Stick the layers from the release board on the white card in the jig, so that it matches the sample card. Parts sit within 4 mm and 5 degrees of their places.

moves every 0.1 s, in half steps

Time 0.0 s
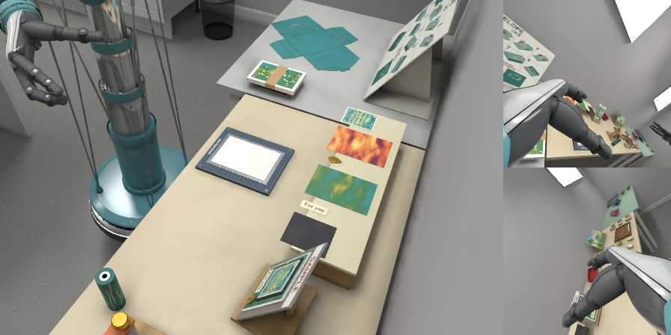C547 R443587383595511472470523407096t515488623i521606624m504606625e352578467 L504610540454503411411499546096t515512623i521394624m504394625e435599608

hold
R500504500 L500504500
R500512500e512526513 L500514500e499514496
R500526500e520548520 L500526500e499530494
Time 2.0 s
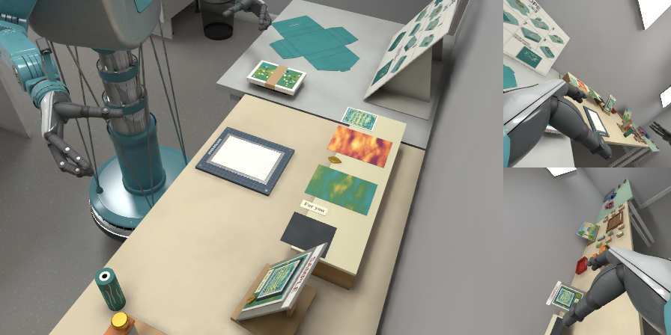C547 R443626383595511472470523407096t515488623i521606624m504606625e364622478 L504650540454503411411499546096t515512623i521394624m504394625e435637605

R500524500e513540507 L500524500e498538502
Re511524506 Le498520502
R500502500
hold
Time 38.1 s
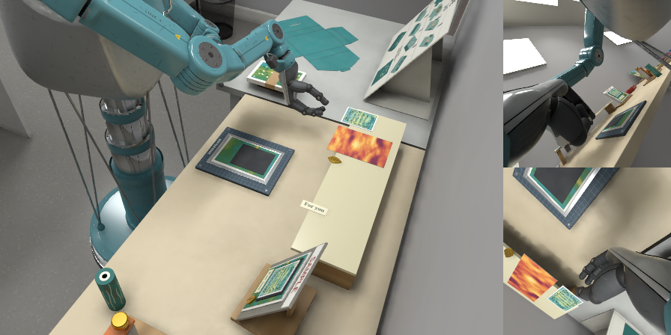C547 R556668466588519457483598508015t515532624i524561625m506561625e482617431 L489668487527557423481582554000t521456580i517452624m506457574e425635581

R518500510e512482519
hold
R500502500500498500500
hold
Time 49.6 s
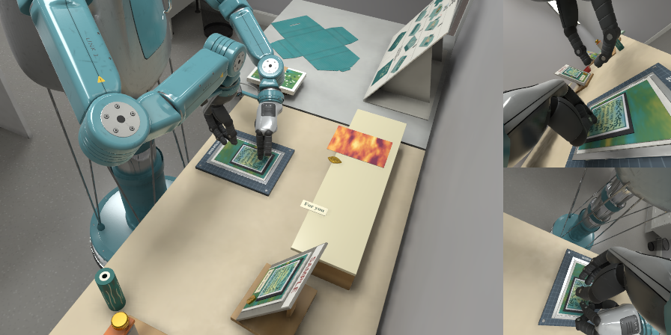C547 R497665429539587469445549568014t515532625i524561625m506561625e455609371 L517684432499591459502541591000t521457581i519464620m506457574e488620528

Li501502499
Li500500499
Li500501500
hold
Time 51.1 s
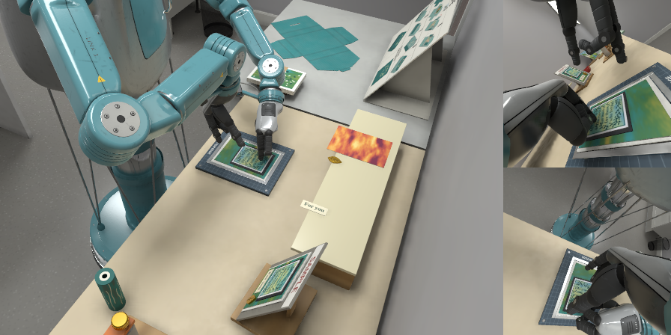C547 R497665429539587469445549568057t515498626i519598627m506542587e455609371 L517684432499591459503541591000t521456580i519460620m506457574e488620528

Rm501501488
Ri498505498 Li497495502
Rm500500498 Li497496502
hold
Li497497502
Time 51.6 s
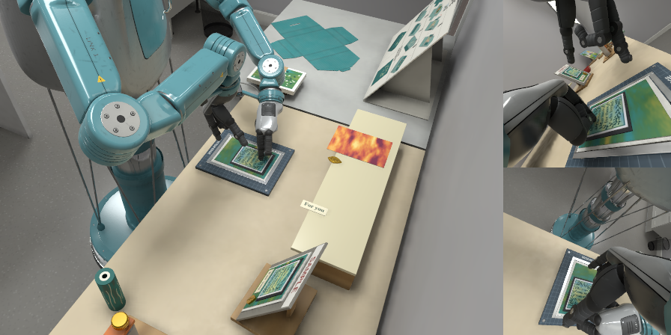C547 R497665429539587469445549568070t515488623i516602625m506544575e455609371 L517684432499591459503541591000t521456580i519460620m506457574e488620528

Rt501502501i500499500
R505500497502502500500t500512502i499494501 L502502502i498497501
R510500490504506501500t500516501i499489500 L504490503
R520496480506514501500t500514499i500493499 L513476517i497497501
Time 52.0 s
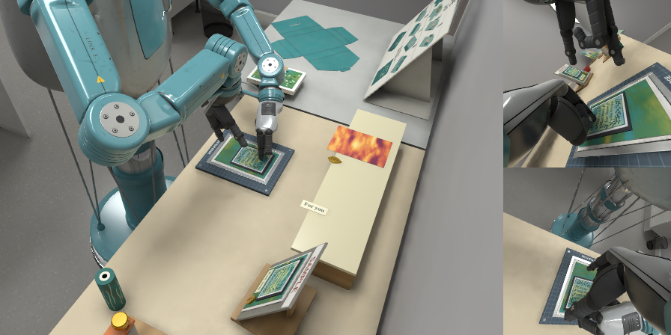C547 R498665428539587469447548570056t515498625i515594627m506544575e455609371 L518684432499592460502540591000t521456580i518458622m506457574e489620530

R531492470509520504500t500510494 L524464544i498497502
R541490461513526505500t500509488i500494490 L537466569i499497502
R548492457515532505500t501511484i501489483 L543472578500502500500e524482570
R551490451515534505500t501510487i501489483 L537480567i500498501
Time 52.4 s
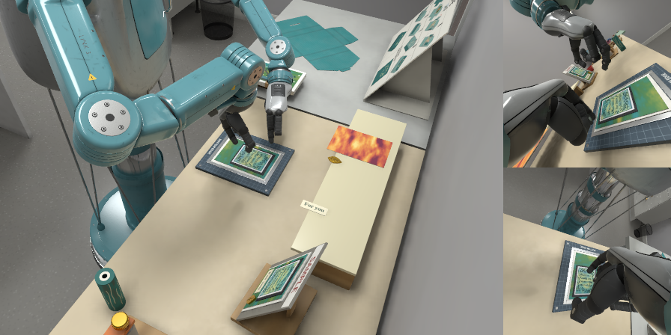C547 R506664420530591471459540582036t516512614i515582617m506544575e453606368 L524677445500592460503540592000t521456580i517454624m506457574e494617543

R551490451513532505500t501512493i501491490 L525486546
R549490451513532505500t500506499i500498500 L513492525
R549490451515534505500t500503499i500497499m500500498
R549490451515534505500t500499499i500497499m500500499
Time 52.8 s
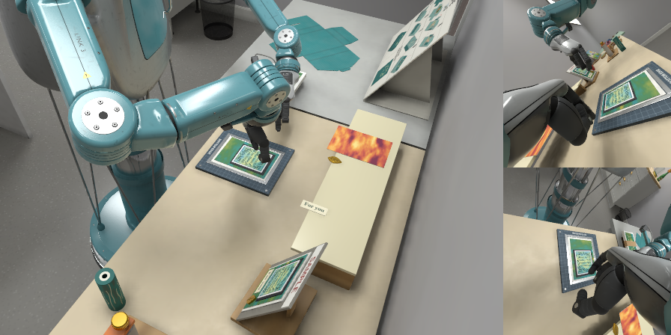C547 R516661410519595475480529594023t516521607i516575609m506544574e453604367 L528675451499592460503540591000t521456580i518453624m506457574e495616548

R549490451515532505500t500501499i501494499m500500501
R548492453516532503500t500502500m500500501
R548494453514534503500
R548496453513534505500t501500500i500499500
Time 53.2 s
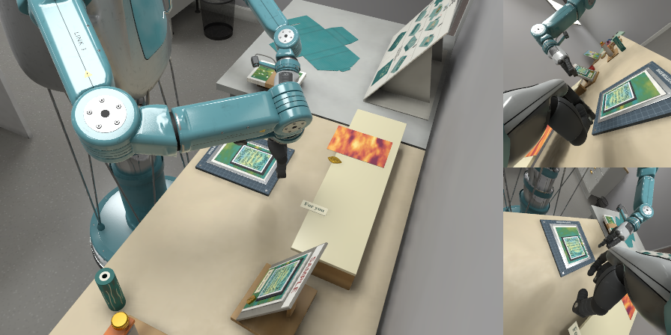C547 R526660400510598482502517598019t516523607i517570608m506544574e456603367 L528675451499592460503540591000t521456580i518453624m506457574e495616548

R548498453515534505500t500501499i500497499m500500499
R550502453515532505500t500501500i500500499m500500499
R548508453513532505500t500501500i500499499
R548512457513532505500t500501500i500501500m500500501
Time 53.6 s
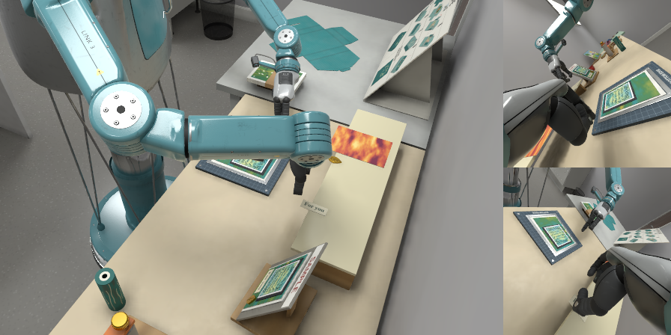C547 R536660391503600492525507596018t517524606i517569607m506544574e462603371 L528675451499592460503540592000t521456580i518453624m506457574e495616548

R543514460512530502500m500500501
R535512468508524502500
R523510478506516501500
R512506490502508500500
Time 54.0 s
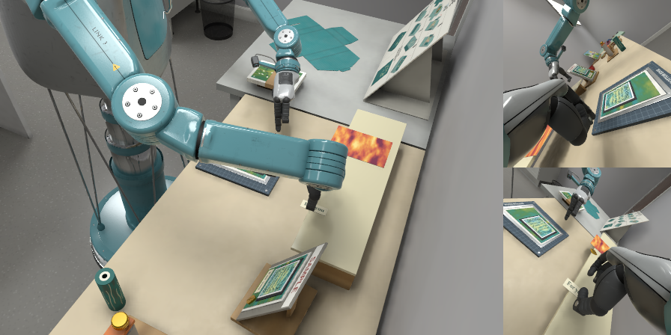C547 R543663384500600500542500591017t517524606i517569607m506544574e469603376 L528675451499592460503540592000t521456580i518453624m506457574e495616548

R505502497
hold
R500500498500500500500
hold
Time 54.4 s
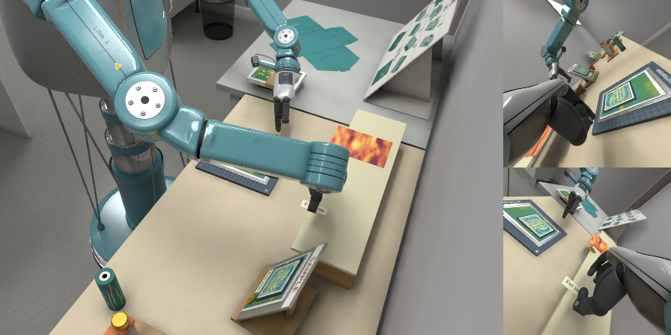C547 R544663384500600500543500590017t517524606i517569607m506544574e469602377 L528675451499592460503540591000t521456580i518453624m506457574e495616548

hold
hold
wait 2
R498500502
hold
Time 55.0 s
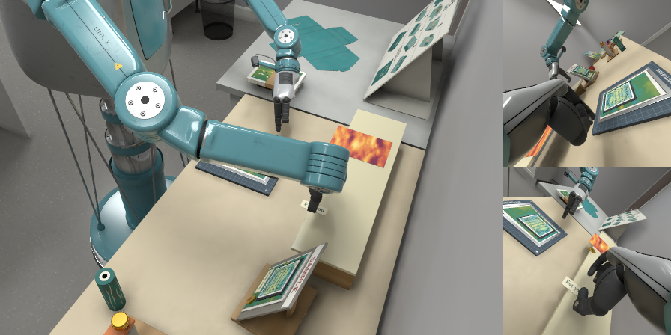C547 R543663384500600500543500590017t517524606i517569607m506544574e469603377 L528675451499592460503540591000t521456580i518453624m506457574e495616548

hold
hold
R500514498
R500526500
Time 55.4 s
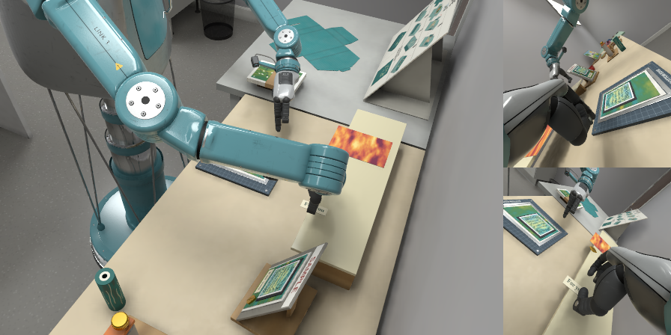C547 R543665384500600500543500590017t517524606i517569607m506544574e469603377 L528675451499592460503540591000t521456580i518453624m506457574e495616548

R498538502
R498542502
R498536500
R500526500
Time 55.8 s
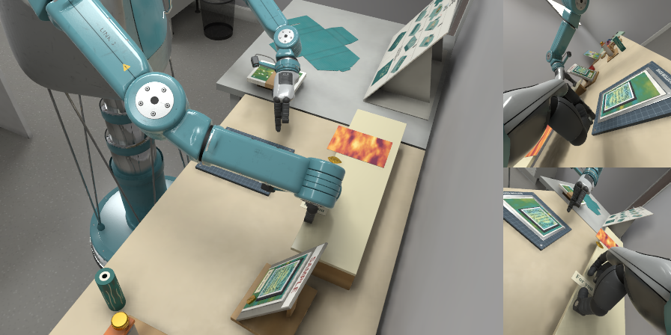C547 R543673384500600500543500590017t517524606i517569607m506544574e471605381 L528675451499592460503540592000t521456580i518453624m506457574e495616548

R500514500
hold
R500504500
Rt501502500i500498501
Rt501505500i500496501
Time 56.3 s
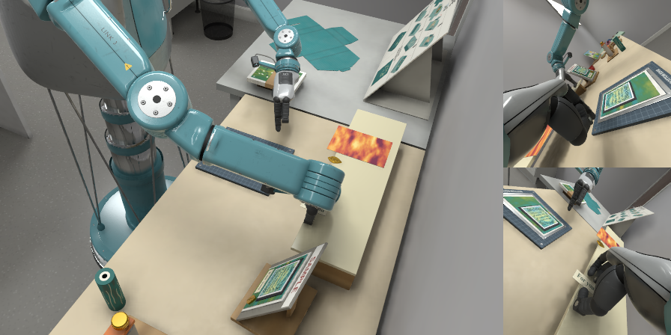C547 R543673384500600500543500590016t517525606i517568607m506544574e472605382 L528675451499592460503540591000t521456580i518453624m506457574e495616548

hold
Ri500496501
Ri500496501
Rt500502501i500496501
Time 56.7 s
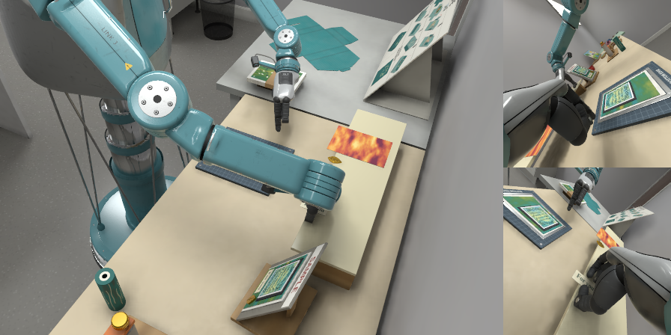C547 R543673384500600500543500590010t518529606i518564607m506544574e472605382 L528675451499592460503540591000t521456580i518453624m506457574e495616548

Ri500496501
Rt500498500i501496500
Ri501495501
Rt500501499i500499499
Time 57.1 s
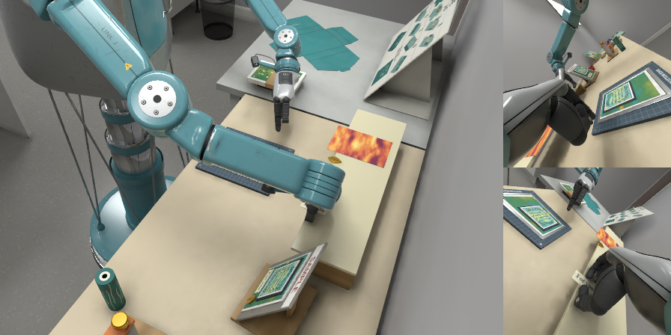C547 R543673384500600500543500590008t518528606i518560608m506544574e472605382 L528675451499592460503540591000t521456580i518453624m506457574e495616548

Rt500504499i500498499m500500497
Rt500505499
Rm500500497
Rm500500497
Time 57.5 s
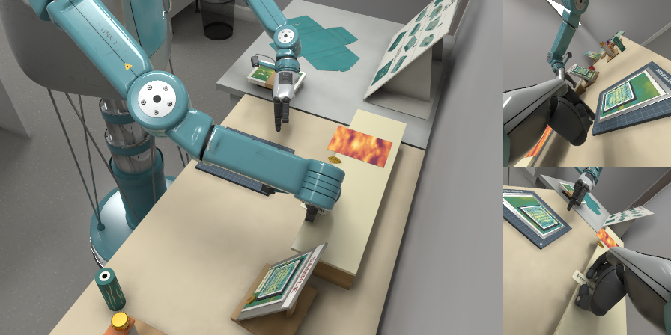C547 R543673384500600500543500590007t517531607i518561608m506544571e472605382 L528675451499592460503540591000t521456580i518453624m506457574e495616548

Rm500500497
Rm500500497
hold
Rm500500497
R498500500
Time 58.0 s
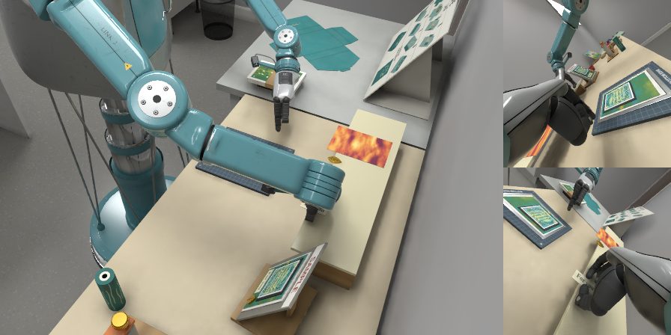C547 R543673384500600500543500590007t517531607i518561608m506544567e472605382 L528675451499592460503540591000t521456580i518453624m506457574e495616548

R498488500
R493480505500506500500m500501498
R482476519500516498500i501495498
R466484536500526498500e416514444
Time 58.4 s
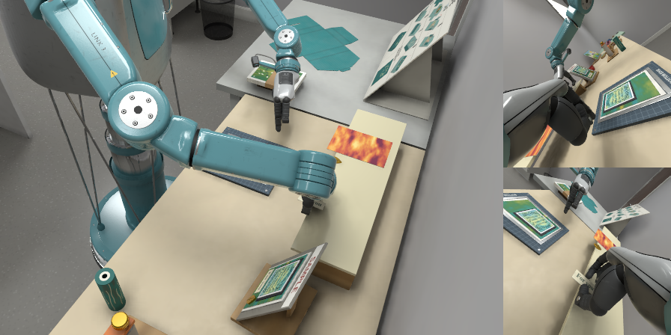C547 R541669387500600499550500587007t518531607i518561608m506545565e466607376 L528675451499592460503540591000t521456580i518453624m506457574e495616548

R455492552500536498500
R446500563502542498500
R441504570503546496500
R438506575503550496500
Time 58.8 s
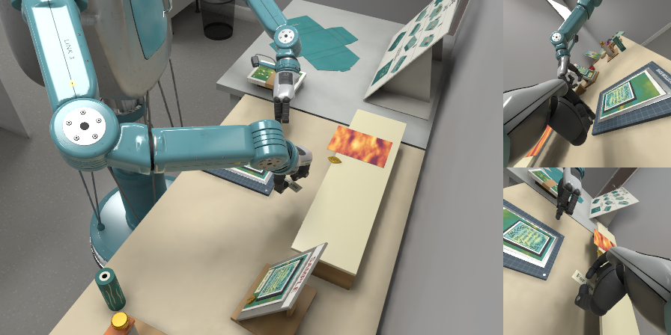C547 R529670399502600498574500567007t518531607i518561608m506545564e446607366 L528675451499592460503540591000t521456580i518453624m506457574e495616548

R436510581505554497500
R438512581505554497500
R443516580503554496500
R445520581503556495500
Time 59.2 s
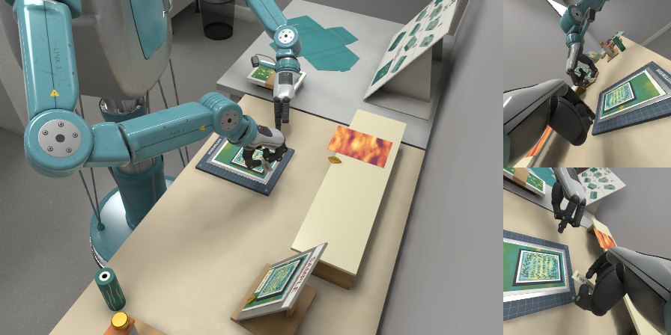C547 R516673416504600499594497534007t518531607i518561608m506545564e434612366 L528675451499592460503540591000t521456580i518453624m506457574e495616548

R446524577501558494500
R446526575501558496500
R448528575501560496500
R447530577500558498500
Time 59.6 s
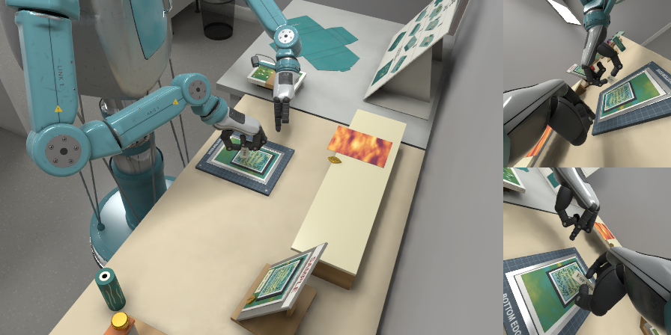C547 R505678432507600499599493492007t518531607i518561608m506545564e423630383 L528675451499592460503540591000t521456580i518453624m506457574e495616548

R451530572498556498500
R457530563498550498500
R471530541498538498500
R488528520498526500500
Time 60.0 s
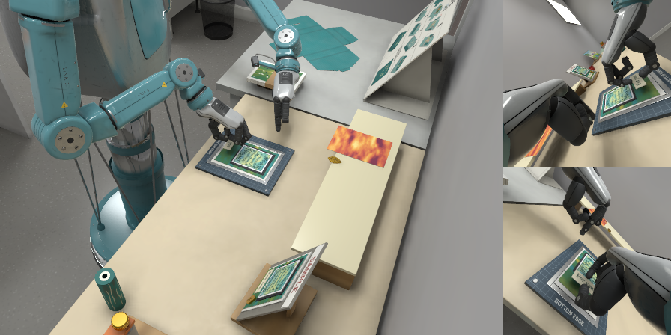C547 R497684443508600497591491460007t518531607i518561608m506545564e415641405 L528675451499592460503540591000t521456580i518453624m506457574e495616548

R499520506
R500508502500504500500
hold
hold
hold
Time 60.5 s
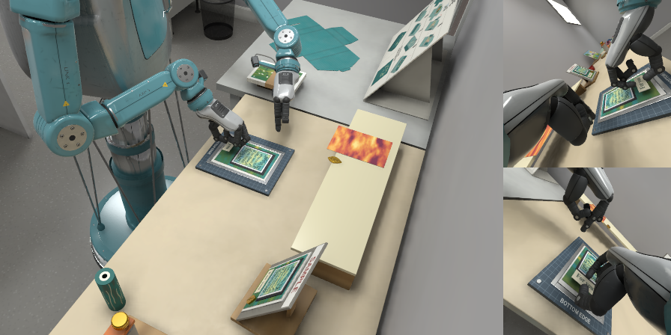C547 R497686444508600496590491457007t518531607i518561608m506545564e415642408 L528675451499592460503540591000t521456580i518453624m506457574e495616548

R500506500
R500512500500498500500
R502514500
R502514500500498500500
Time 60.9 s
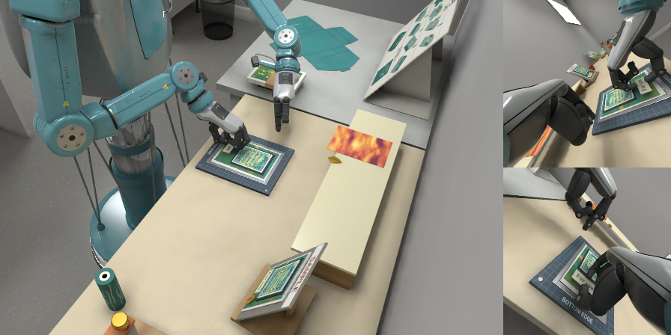C547 R497687444508600496590491458007t518531607i518561608m506545564e415642408 L528675451499592460503540591000t521456580i518453624m506457574e495616548

hold
Rt499502499i500497499
Rt500501500i500499500
Rt500499500i500501500
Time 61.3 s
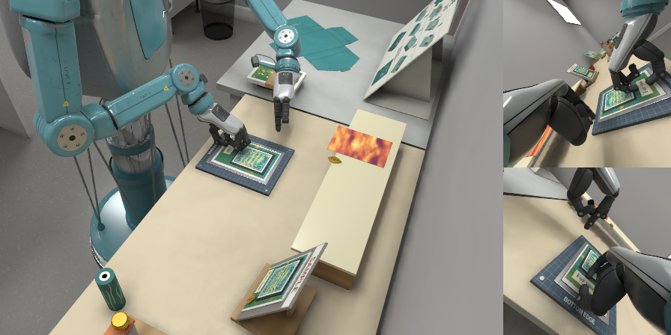C547 R498688444508600496590491458007t517531607i518561608m506545564e415642408 L528675451499592460503540591000t521456580i518453624m506457574e495616548

Rt500498500
Rt500497500i500503500
Rt500497500i500503500
Rt500497501i500503500
